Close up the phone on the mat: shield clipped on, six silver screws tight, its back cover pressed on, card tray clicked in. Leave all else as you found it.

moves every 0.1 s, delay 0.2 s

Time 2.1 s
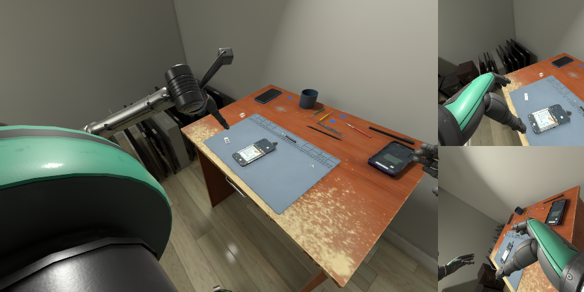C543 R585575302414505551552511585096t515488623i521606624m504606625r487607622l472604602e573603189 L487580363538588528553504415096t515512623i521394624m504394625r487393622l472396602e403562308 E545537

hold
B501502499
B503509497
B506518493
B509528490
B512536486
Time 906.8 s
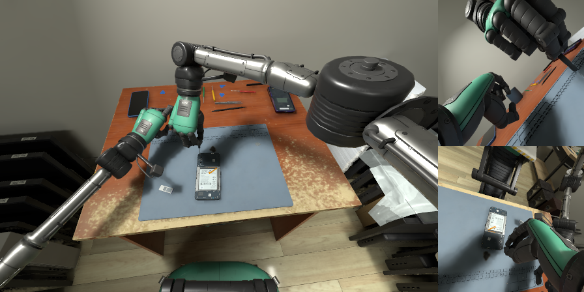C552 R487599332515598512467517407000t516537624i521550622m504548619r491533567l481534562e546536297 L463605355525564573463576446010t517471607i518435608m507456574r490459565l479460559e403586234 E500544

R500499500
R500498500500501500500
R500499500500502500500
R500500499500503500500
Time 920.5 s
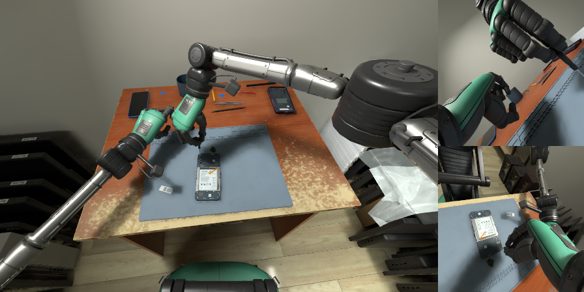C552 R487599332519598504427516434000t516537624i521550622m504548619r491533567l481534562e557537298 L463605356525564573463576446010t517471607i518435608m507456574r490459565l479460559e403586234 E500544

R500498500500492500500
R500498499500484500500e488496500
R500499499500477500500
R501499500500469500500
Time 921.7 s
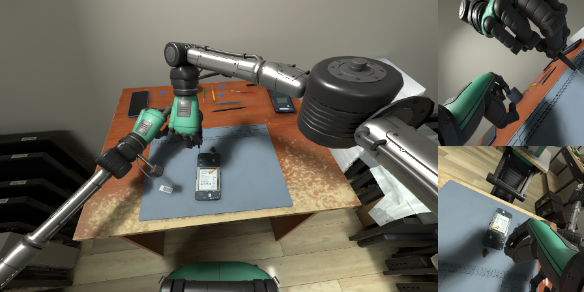C552 R487598332512598515484517403000t516537624i521550622m504548619r491533567l481534562e542535297 L463605355525564573463576446010t517471607i518435608m507456574r490459565l479460559e403586234 E500544

R500500500500502500500
R500500500
hold
hold
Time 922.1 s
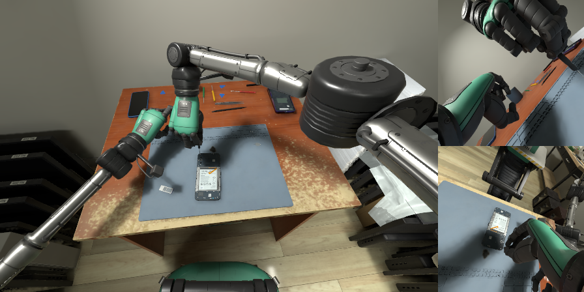C552 R487599332513598514481516403000t516537624i521550622m504548619r491533567l481534562e543535297 L463605355525564573463576446010t517471607i518435608m507456574r490459565l479460559e403586234 E500544

R501500500500502500500
R501500500500504500500
hold
hold
hold
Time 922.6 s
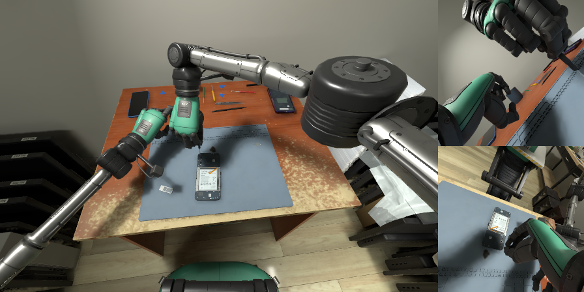C552 R488599332513598514477516404000t516537624i521550622m504548619r491533567l481534562e544535297 L463605355525564573463576446010t517471607i518435608m507456574r490459565l479460559e403586234 E500544

R500500500
hold
R500501500
hold
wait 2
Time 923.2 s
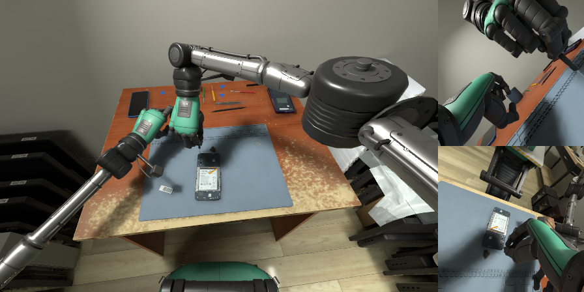C552 R487599332513598514477516404000t516537624i521550622m504548619r491533567l481534562e544536297 L463605355525564573463576446010t517471607i518435608m507456574r490459565l479460559e403586234 E500544

R500499500
hold
R500499499500501500500
R500499499500502500500
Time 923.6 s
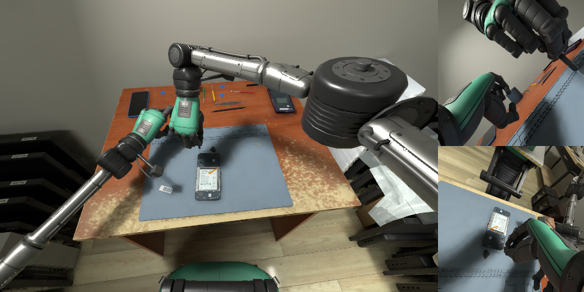C552 R487599332513598514477516404000t516537624i521550622m504548619r491533567l481534562e544536297 L463605356525564573463576446010t517471607i518435608m507456574r490459565l479460559e403586234 E500544

R500499500500503500500
hold
hold
R500500499500501500500
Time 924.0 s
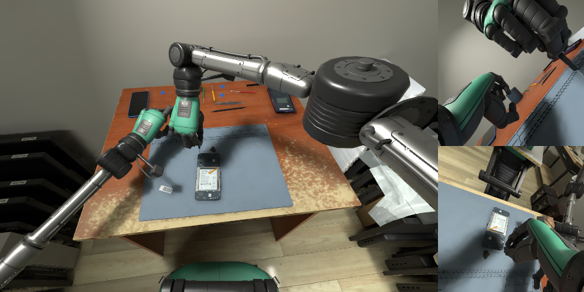C552 R487599332514598513475516405000t516537624i521550622m504548619r491533567l481534562e544536297 L463605355525564573463576446010t517471607i518435608m507456574r490459565l479460559e403586234 E500544

hold
hold
hold
R500499500500502500500
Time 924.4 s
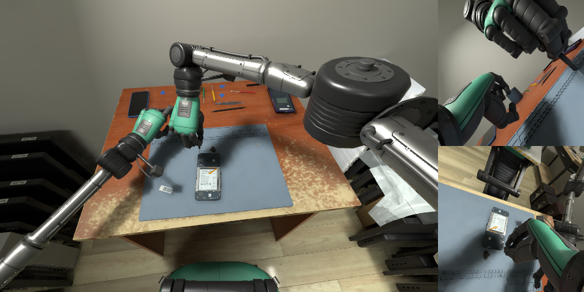C552 R487599332514598513474516405000t516537624i521550622m504548619r491533567l481534562e545536297 L463605355525564573463576446010t517471607i518435608m507456574r490459565l479460559e403586234 E500544

R500499500500503500500
hold
R500500500500501500500
hold
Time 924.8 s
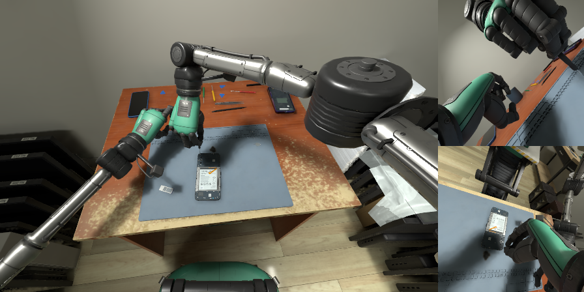C552 R488599332514598513471516406000t516537624i521550622m504548619r491533567l481534562e545536297 L463605355525564573463576446010t517471607i518435608m507456574r490459565l479460559e403586234 E500544

hold
hold
R500500500500502500500
R500500500500504500500
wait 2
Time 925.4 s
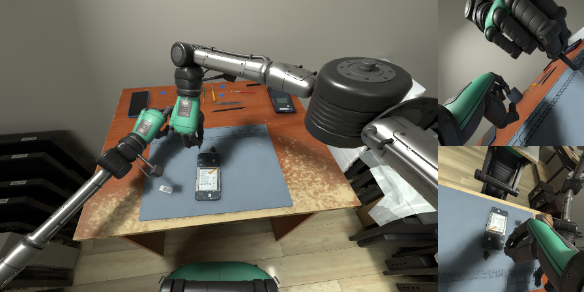C552 R487599332514598512469516406000t516537624i521550622m504548619r491533567l481534562e545536297 L463605355525564573463576446010t517471607i518435608m507456574r490459565l479460559e403586234 E500544

R500499499500502500500
R500499499500504500500
hold
R500500500
